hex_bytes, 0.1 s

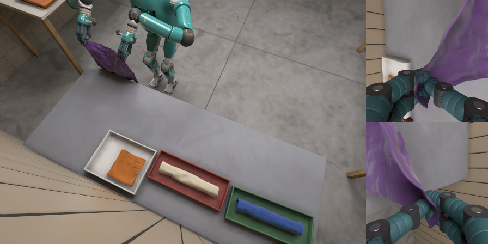R -580 859 920, -22 70 -68, -31 -71 -64, 0, tips 0 -6 146, 12 4 147, -12 4 148. L -326 858 796, -38 71 -60, 32 70 64, 0, tips 0 5 146, 12 -5 148, -12 -4 147. Base. Camera 1116, 2 91 42, 100 -2 0

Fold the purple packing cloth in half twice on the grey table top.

801847851800800800FFF8008008008008008008008008007FF7B2847800800800FFF800800800800800800800800800800800800
